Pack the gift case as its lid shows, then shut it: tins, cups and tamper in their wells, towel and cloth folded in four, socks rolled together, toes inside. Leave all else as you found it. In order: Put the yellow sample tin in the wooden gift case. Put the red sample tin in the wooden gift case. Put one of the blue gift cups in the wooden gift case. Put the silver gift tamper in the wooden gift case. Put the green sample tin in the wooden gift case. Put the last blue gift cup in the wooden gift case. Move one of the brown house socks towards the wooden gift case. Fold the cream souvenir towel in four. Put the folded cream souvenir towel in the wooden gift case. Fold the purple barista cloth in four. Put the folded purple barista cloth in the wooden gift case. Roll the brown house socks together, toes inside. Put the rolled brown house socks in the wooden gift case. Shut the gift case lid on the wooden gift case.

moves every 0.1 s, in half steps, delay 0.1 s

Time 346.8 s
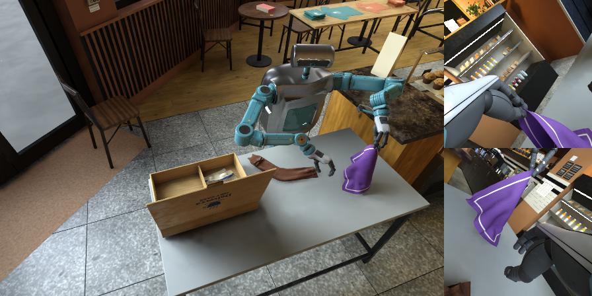C544 R631766474527594480576466444041t515519624i521574625m504575626e526725501 L680720475498594466505534594000t513460625i523452625m503450625e732698567

hold
hold
hold
hold
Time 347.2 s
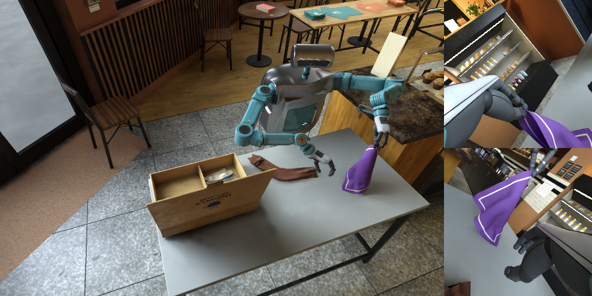C544 R631766474527594480576466445041t515519624i521574625m504575626e526725501 L680720475498594466505534594000t513460625i523452625m503450625e732698567

hold
hold
hold
hold
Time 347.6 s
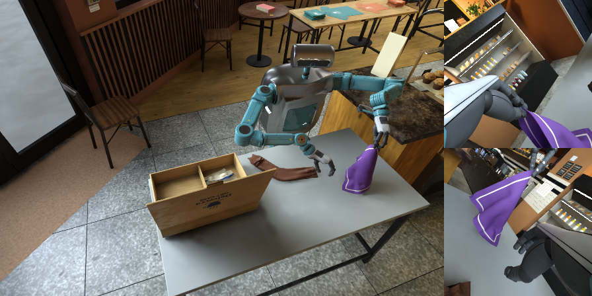C544 R631766474527594480576466445041t515519624i521574625m504575626e526725501 L680720475498594466505534594000t513460625i523452625m503450625e732698567

hold
hold
hold
hold
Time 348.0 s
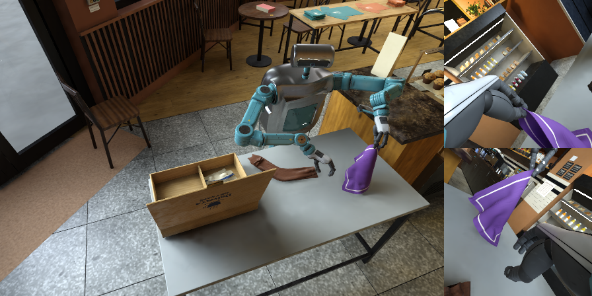C544 R631766474527594480576466444041t515519624i521574625m504575626e526725501 L680720475498594466505534594000t513460625i523452625m503450625e732698567

hold
hold
hold
hold
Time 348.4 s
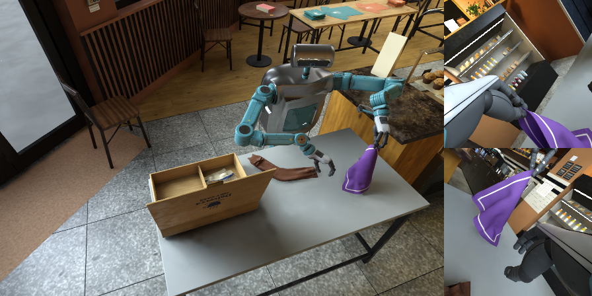C544 R631766474527594480576466444041t515519624i521574625m504575626e526725501 L680720475498594466505534594000t513460625i523452625m503450625e732698567

hold
hold
hold
hold
